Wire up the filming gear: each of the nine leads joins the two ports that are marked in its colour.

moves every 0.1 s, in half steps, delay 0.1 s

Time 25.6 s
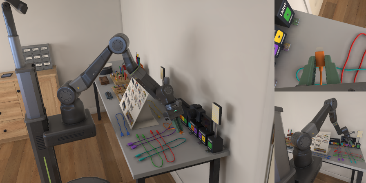C522 R547680546532588464425500434016e471563586

R511500561500430502500
R509510560500432498500
R507516554499438496500
R506520548499446494500
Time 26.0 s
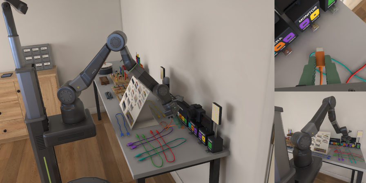C522 R550681559544588484466500406016e468559588

R505520542498452492500
R502520536498456492500
R499522533499460494500
R501524533501462494500
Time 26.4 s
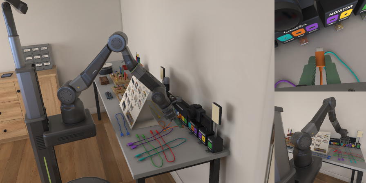C522 R551686567552585500500500400016e469560589

R500526531501464494500
R503526526501466494500
R506528517502478498500
R506528509502490500500
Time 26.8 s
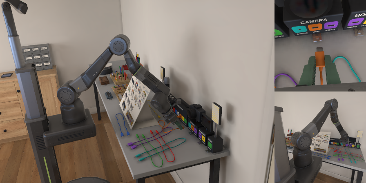C522 R552692572554583513524499403016e472564585

R503518505
hold
hold
hold
R513498505499500496500
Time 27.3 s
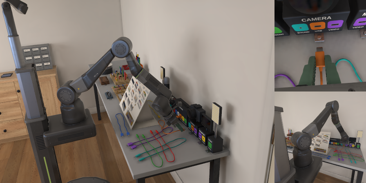C522 R553695573554583515527500404016e474567584

R529500510500500492500
R535500511
R531498510
R526496509
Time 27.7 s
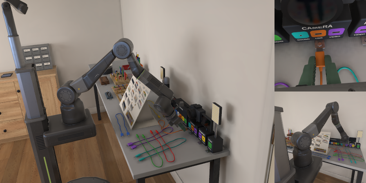C522 R558696575556581515527500404016e476570584

R520498508
R516498507
R513498505
R513496505
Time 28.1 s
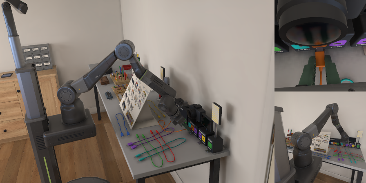C522 R563696576556581515527499404016e478572586

R511496504
R509498504
hold
hold
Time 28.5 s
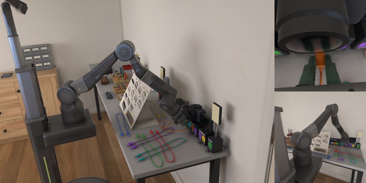C522 R565696577556582515527500404016e479573587

hold
R513498503
R520498506
R524498507
R528498508
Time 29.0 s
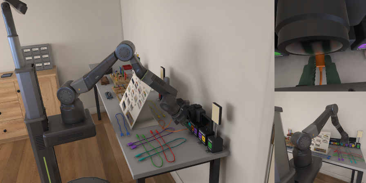C522 R565696577555582515527500404016e479573587

hold
hold
R509498502
R496496499
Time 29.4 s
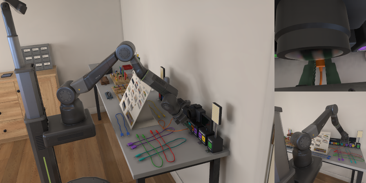C522 R566696577554583515527500404016e479574587

R494496499
hold
hold
R496496501500500498516
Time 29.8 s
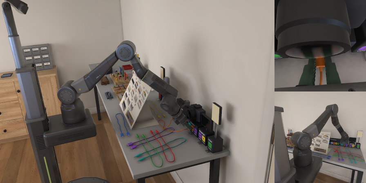C522 R566696577556581515527499404016e479573587

hold
hold
hold
hold
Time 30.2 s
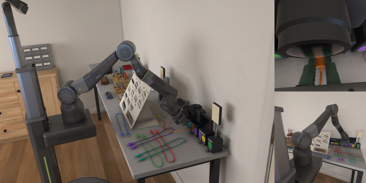C522 R566696577557581515527499404016e479573587

hold
R496494501
R492474500
R487446499500502502500
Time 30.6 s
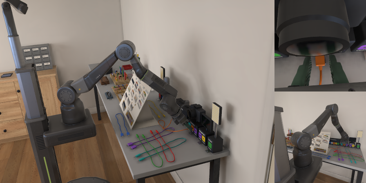C522 R566695577557581515527499404032e478573587

R472418496499506504500
R456404495498512509500
R441408494496520517500
R432424498495530524500
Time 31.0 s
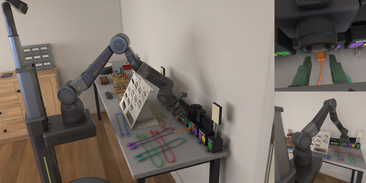C522 R560680576555583512522499402032e470561589

R426440508496538528500
R423450521496544529500
R427460542499550533500
R436470563503556534500
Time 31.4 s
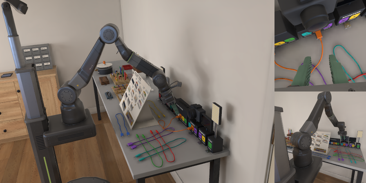C522 R545666577539592497496499400032e457548596

R454482583505560534500
R474494598506564529500
R492508608507564521500
R503516610507564513500
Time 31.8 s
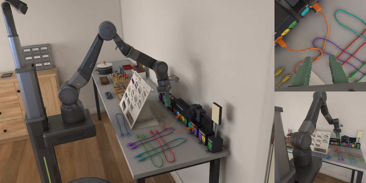C522 R536662594513599489454496411032e455547606

R510522606503564505500
R513528601498562502500
R511538598494560499500
R506546593491560496500
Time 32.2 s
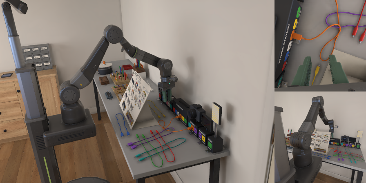C522 R538666616501599487419494442032e461555618

R493560583487560497500
R480572570487558499500
R471578547490548500500
R467572526494538499500
